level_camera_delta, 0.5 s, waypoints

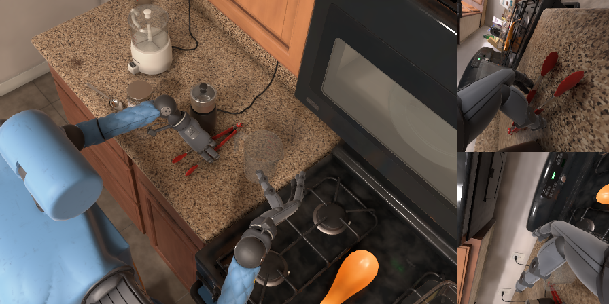R 182 1154 700, -11 -15 98, 92 36 16, 96, tips 17 -13 122, 29 106 123, 6 107 125, -18 107 121. L -15 1464 985, 33 90 29, -67 1 74, 69, tips 17 -4 124, 27 -89 125, 6 -89 125, -13 -40 66. Camera 1484, 4 83 55, 100 -4 0

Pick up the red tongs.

R500500500500500500500 L500501500500500500490t500497500i500507500m500509500r500499500
